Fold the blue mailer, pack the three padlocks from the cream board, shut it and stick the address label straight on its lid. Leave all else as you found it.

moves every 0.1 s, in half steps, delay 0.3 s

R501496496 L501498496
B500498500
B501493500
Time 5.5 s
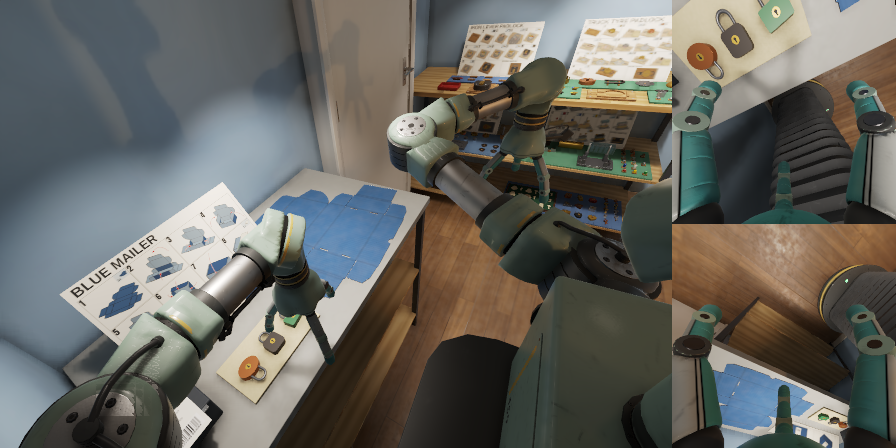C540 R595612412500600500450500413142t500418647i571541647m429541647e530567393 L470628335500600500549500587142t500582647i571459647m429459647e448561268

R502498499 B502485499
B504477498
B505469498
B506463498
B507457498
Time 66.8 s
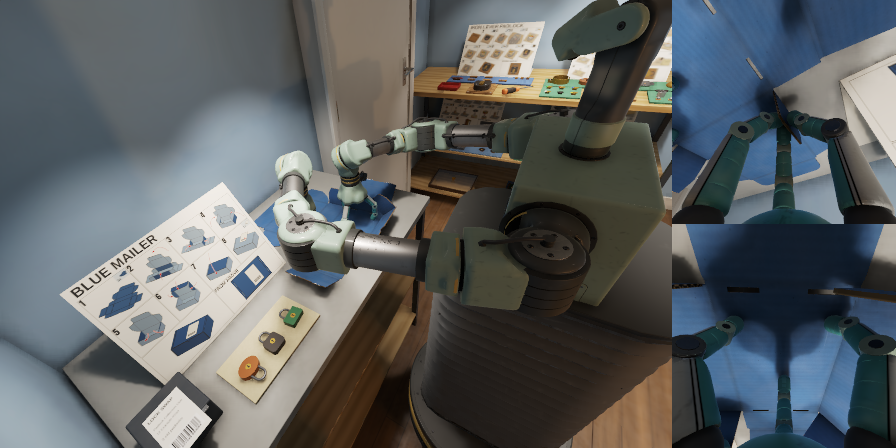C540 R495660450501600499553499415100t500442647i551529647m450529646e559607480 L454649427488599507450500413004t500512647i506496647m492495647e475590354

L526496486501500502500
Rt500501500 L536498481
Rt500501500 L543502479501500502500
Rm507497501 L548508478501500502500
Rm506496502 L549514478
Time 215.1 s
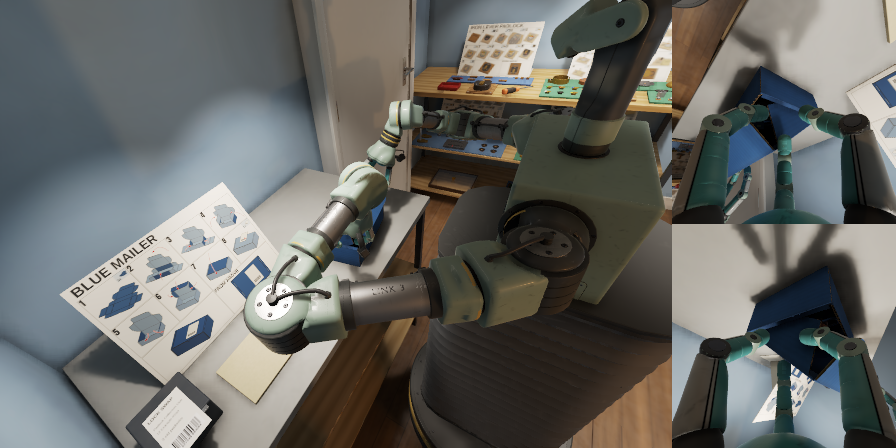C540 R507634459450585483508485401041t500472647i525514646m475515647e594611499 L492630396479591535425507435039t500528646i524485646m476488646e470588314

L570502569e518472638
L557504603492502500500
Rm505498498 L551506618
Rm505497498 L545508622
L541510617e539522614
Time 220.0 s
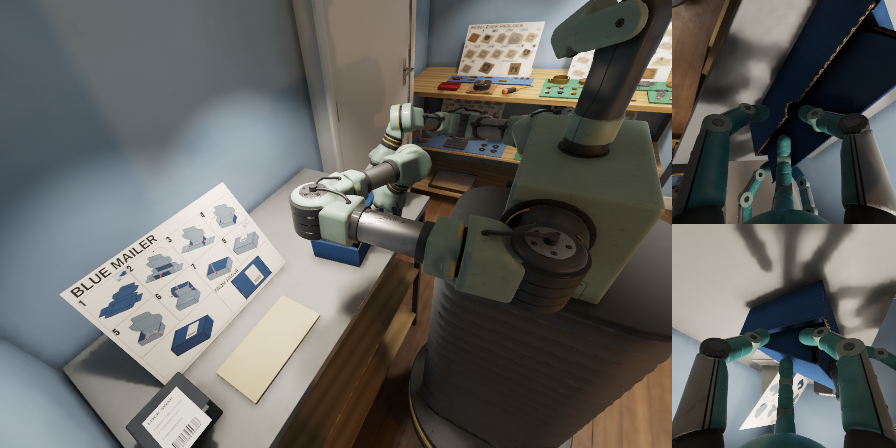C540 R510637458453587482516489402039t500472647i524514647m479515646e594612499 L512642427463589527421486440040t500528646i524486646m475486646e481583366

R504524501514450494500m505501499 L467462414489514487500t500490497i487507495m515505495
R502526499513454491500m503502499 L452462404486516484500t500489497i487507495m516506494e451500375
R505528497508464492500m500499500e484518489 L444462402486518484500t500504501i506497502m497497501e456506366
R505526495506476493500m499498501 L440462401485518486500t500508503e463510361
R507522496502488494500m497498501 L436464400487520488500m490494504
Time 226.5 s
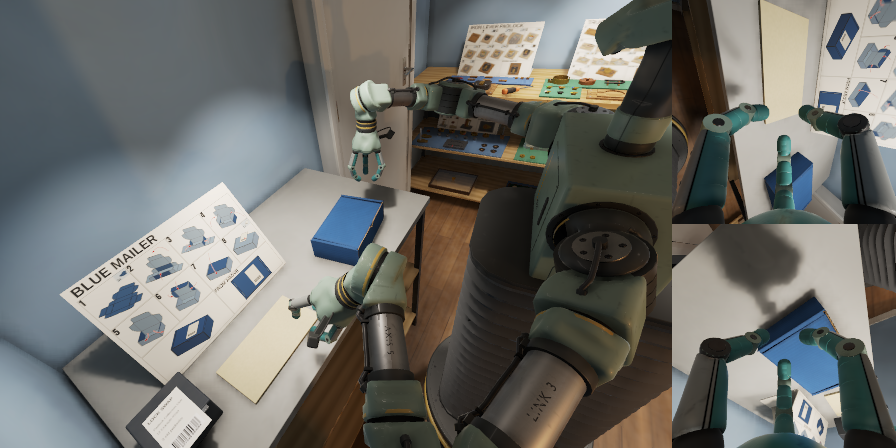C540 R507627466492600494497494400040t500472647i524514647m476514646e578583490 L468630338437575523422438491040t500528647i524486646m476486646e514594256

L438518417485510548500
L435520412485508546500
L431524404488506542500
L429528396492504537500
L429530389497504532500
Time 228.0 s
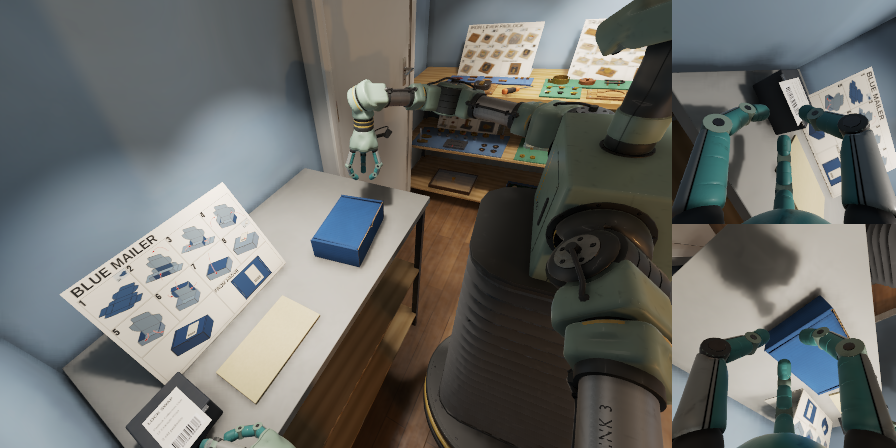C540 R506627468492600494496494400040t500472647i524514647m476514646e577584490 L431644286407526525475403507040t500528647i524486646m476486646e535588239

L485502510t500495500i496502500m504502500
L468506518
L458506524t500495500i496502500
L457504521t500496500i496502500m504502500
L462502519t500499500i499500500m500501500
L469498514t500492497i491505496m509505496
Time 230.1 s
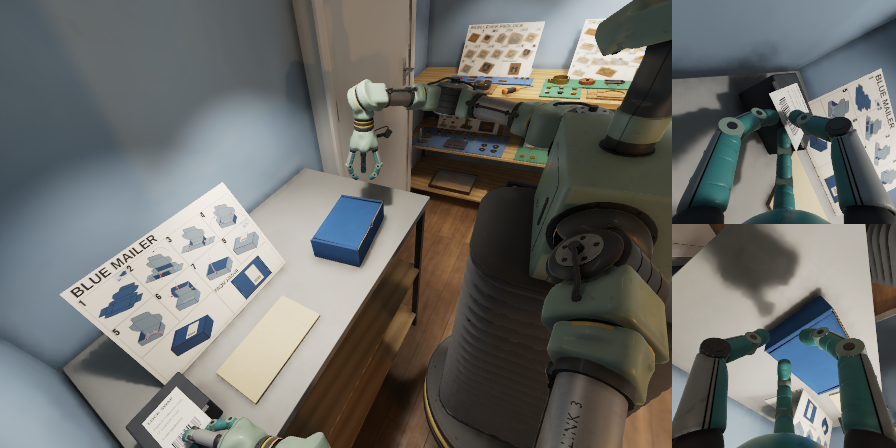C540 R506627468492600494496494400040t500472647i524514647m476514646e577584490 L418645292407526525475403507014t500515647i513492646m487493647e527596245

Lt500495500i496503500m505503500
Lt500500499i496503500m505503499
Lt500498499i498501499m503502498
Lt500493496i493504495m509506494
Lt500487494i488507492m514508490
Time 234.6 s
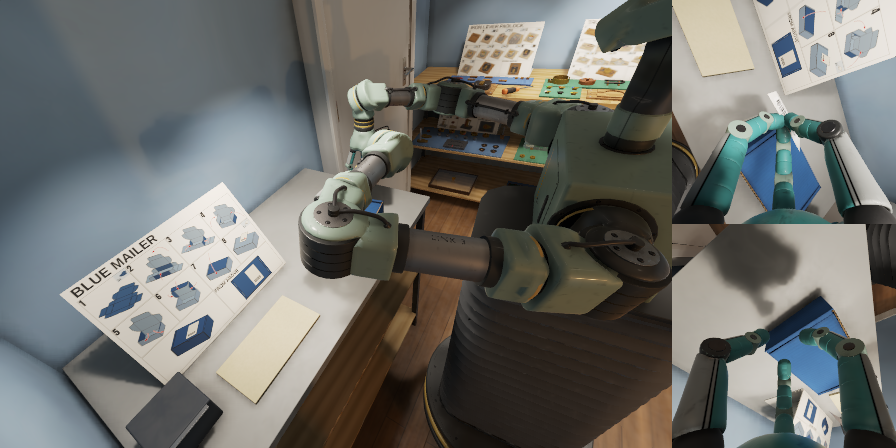C540 R506627468492600494496494400040t500472647i524514647m476514646e578583490 L477613399429570503432431525000t500508646i506496645m495496646e491568331

L554508606501498502500
L554508606501498502500e552516614
L554508606501498502500e557524611
L555508604501498502500e560528606
L543504578e549524580
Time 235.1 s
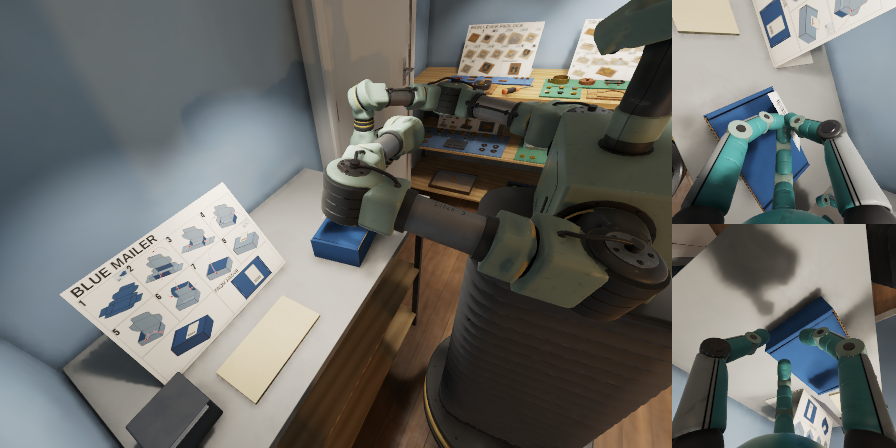C540 R506627468492600494496494400040t500472647i524514647m476514646e578583490 L489615423428569501433430523000t500508646i506496645m495496646e501566360

L525500544
L510498515
hold
hold
hold
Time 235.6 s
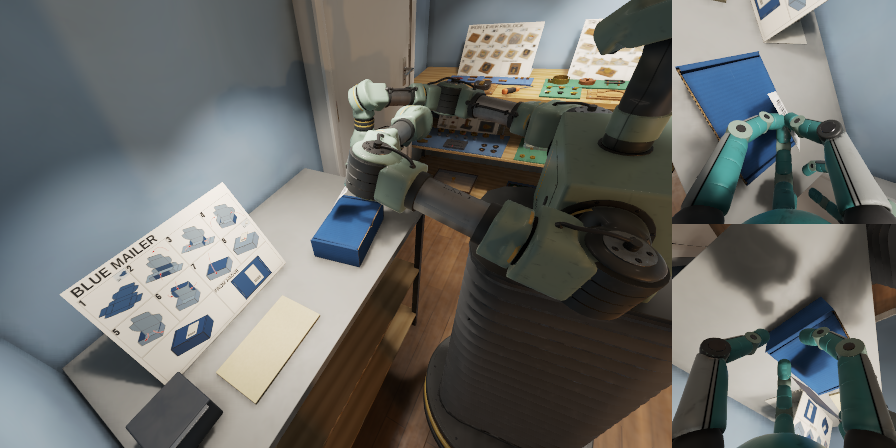C540 R506627468492599494496494400040t500472647i524514647m476514646e577583490 L496617438427568500433429522000t500508646i506496645m495496646e509568374

hold
hold
hold
L502498494
hold
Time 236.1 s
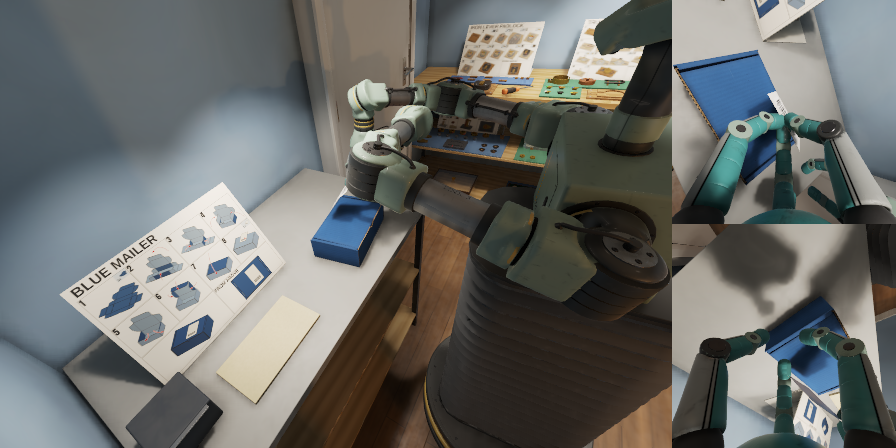C540 R506627468492599494496494400040t500472647i524514647m476514646e577583490 L496617438427568500433429522000t500508646i506496645m495496646e509569374

hold
hold
L504512495497504503500
L506526493494510507500
L506538493494510507500
L506538493496508505500
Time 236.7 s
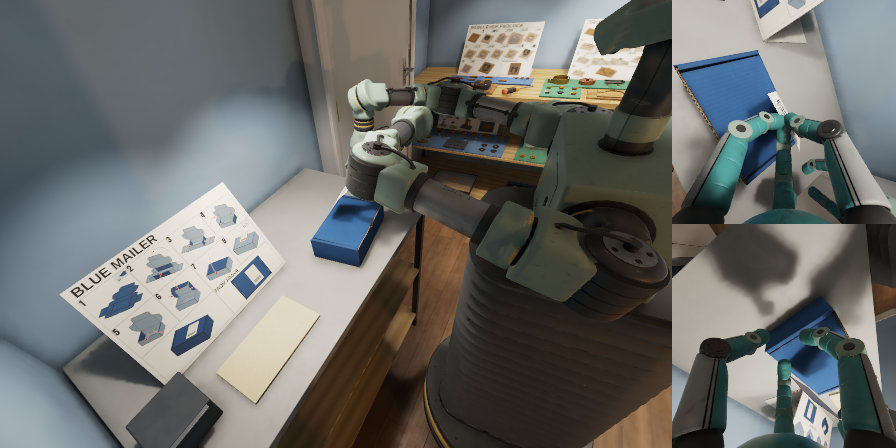C540 R506627468492599494496494400040t500472647i524514647m476514646e577583490 L496617438427568500433429522000t500508646i506496645m495496646e509569374

L508536492
L513534491499502502500
L518532488
L522530487
L525530486
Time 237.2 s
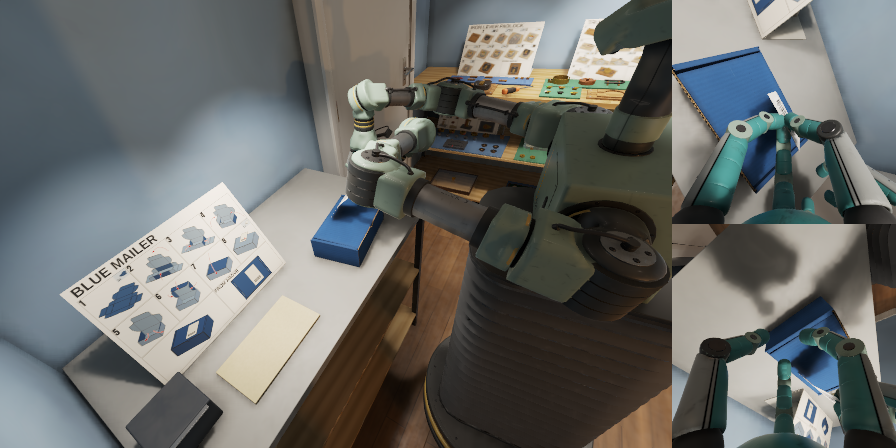C540 R506627468492599494496494400040t500472647i524514647m476514646e577583490 L496623437425566502437427527000t500508646i506496645m495496646e509573374

L525528486e502524507
L522530487
L522530489
L520532489
L520532489
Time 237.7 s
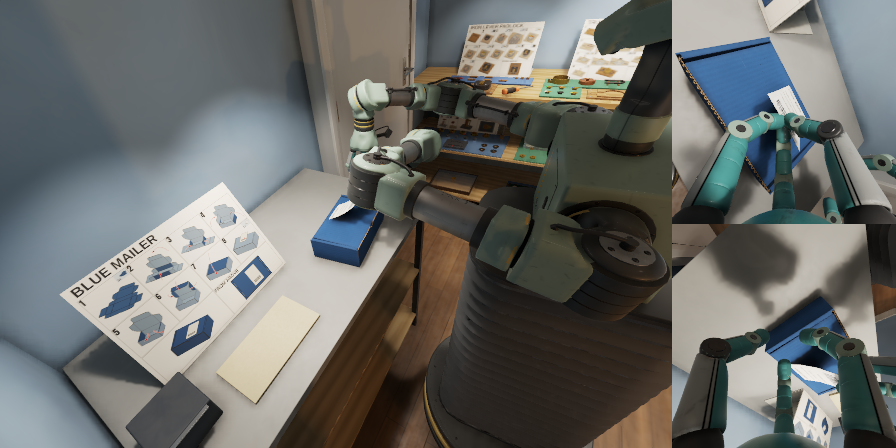C540 R506627468492599494496494400040t500472647i524514647m476514646e577583490 L500630435424565502438427528000t500508646i506496645m495496646e509575375

L518534488
L515532492
L510524492
hold
hold
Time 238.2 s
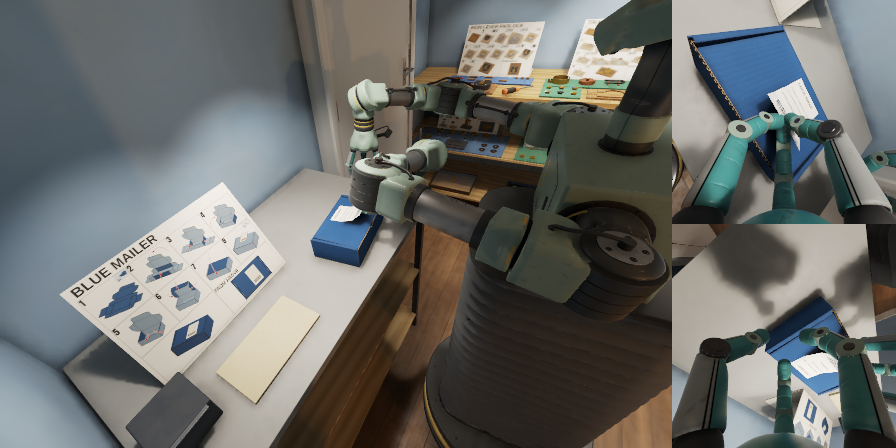C540 R506627468492599494496494400040t500472647i524514647m476514646e577583490 L504638433424566502437427528000t500508646i506496645m495496646e510580377

hold
hold
hold
hold
Rt500492500i506503500m493503500 Lt500493497i493504496m508505495
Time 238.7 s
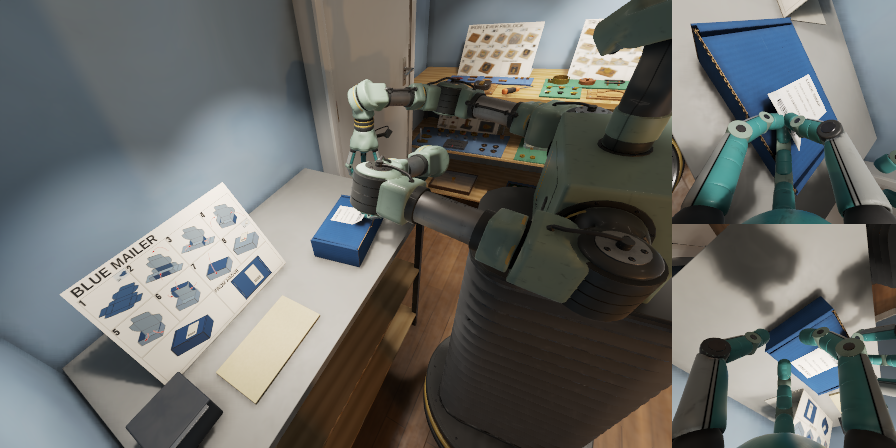C540 R506627468492599494496494400040t500472647i524514647m476514646e577583490 L505640433424565502438427527000t500508646i506496645m494496646e510581377

Lt500501500i499500500m501500500
Rm494503500 Lt500502500i501499500m499499500
Lt500503500i502499500m498499500
Lt500503499i503499499m497498499
Lt500507500i506497500m492495500
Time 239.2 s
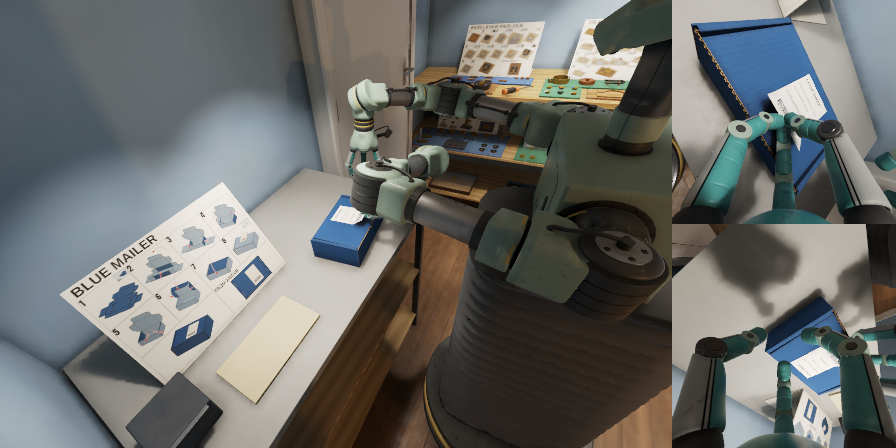C540 R506627468492599494496494400049t500467647i528516647m472516647e577583490 L505640433425566502437427528000t500508647i506496646m494496647e510581377

Lt500506500m490495500
Li506497501m489495501
Li505499501m490496501
Lm492497502
L510496494i501500501
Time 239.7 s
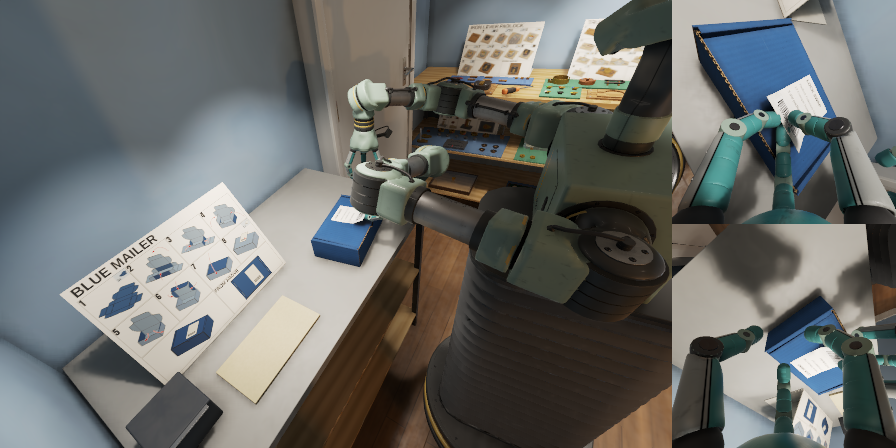C540 R506627468492600494496494400054t500464647i530517647m469517647e577583490 L505640433425566502437427528011t500516647i511492646m490493645e510581377

L522494489
L533490484i499500500
L543484481m499501501
L542470474m503502500
L538450467501500498500m505502500e504448495
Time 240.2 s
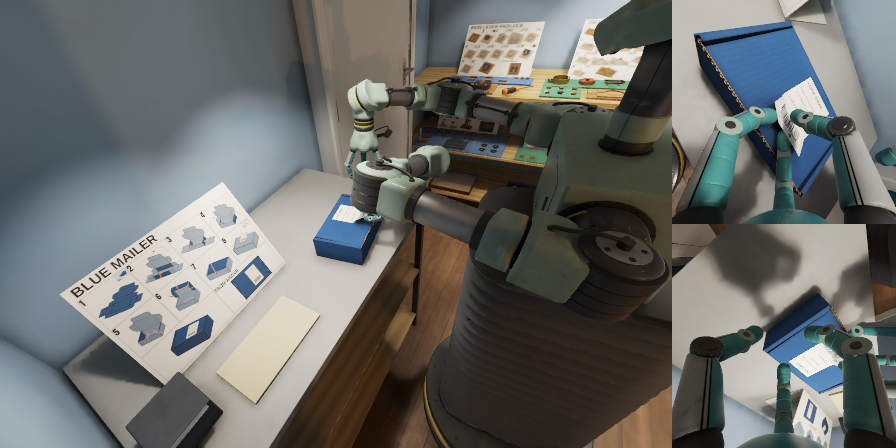C540 R506627468492600494496494400054t500464647i530517647m469518647e577583490 L506640432425566502437427528021t500517647i516491647m482489647e511580378

R493500479502496499500 L515438446504502493500
R479508449507488496500 L483438417509506484500m503501499
R466514420512482493500 L454446388514508479500
R457518401513478491500 L436454371516508473500e392512317
R462516413512480493500 L429460365518508472500e402536297
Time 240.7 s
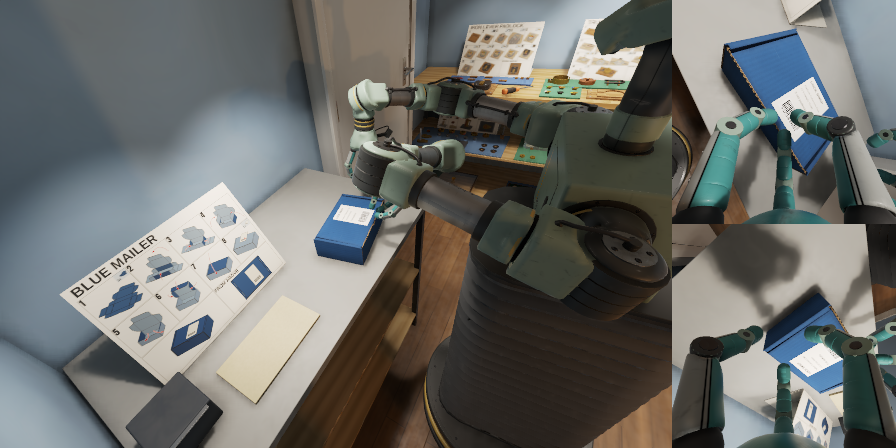C540 R506627468492600494496494400054t500464647i530517647m469518647e577583490 L513634428425566503437427528019t500517647i515491647m484491647e512570378

R478508442507486496500 L429462367518508472500e418554283
R492502475 L430460369518506472500e439568276
L431460371518506474500
L430460369516506471500
L428462368516504471500
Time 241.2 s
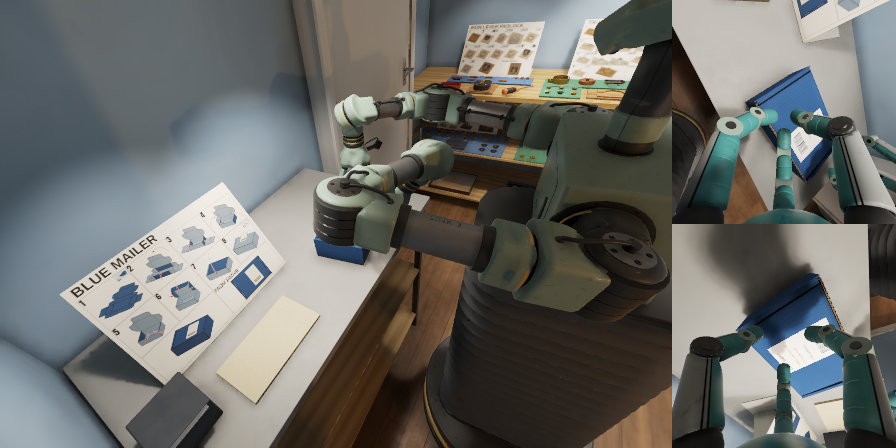C540 R499631453497600501509501400054t500464647i530517647m469518647e565583479 L502625404438577515426437524018t500517647i515491647m486492646e494570343

L437466388515504477500
L460476427510502486500
hold
L498494491
hold
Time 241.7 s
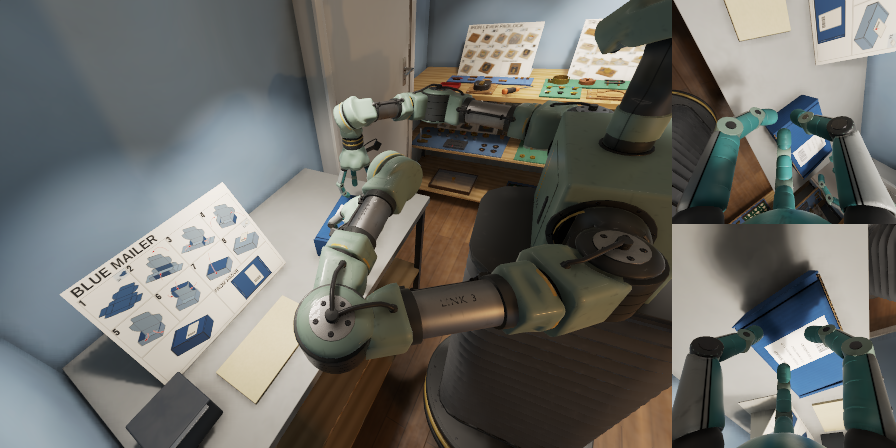C540 R499631452497600501510501400054t500464647i530517647m469518647e565583479 L487618377456586527415451520018t500517647i515491647m486492646e492584295

hold
R499510473500498500500
R496520445500496500500
R493532426500494500500
R491536427
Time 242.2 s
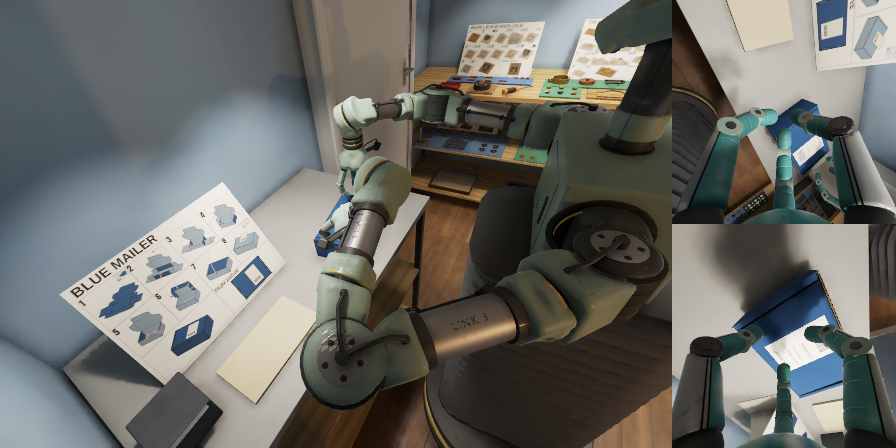C540 R499631452497600501510501400054t500464647i530517647m469518647e564583479 L486617375458586529415452520018t500517647i515491647m486492646e492584293

R492538444500496500500
R497536464
R501534482
R502530492
R503528497
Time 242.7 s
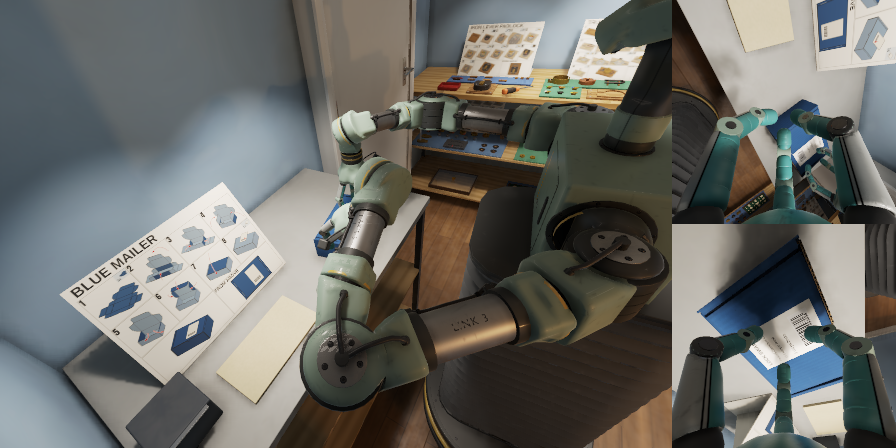C540 R497638439498600501513501401054t500464647i530517647m469518647e559587473 L486617375458586529415452520018t500517647i515491647m486492646e492584293

R504526499
R504518501
hold
hold
Ri501501500
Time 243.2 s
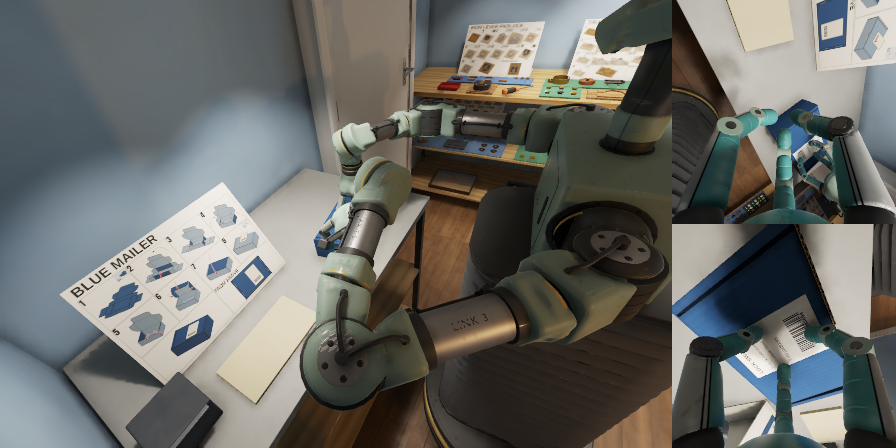C540 R497643438497600501513501401054t500464647i530517647m469517646e559591472 L486617375458586529415452520018t500517647i515491647m486492646e492584293

hold
Rm500501501
R504500501t500492500i508505501m493505501e501514498 Lt500508500i507496500m492495500
R504478501t500490500i509506501m491505501e497494497 Lt500517500i514492500m485491500
R509450506498502499500t500489500i510506501m490506501 Lt500520500i517490500m482490500
R514424516498506501500t500496499m491505500
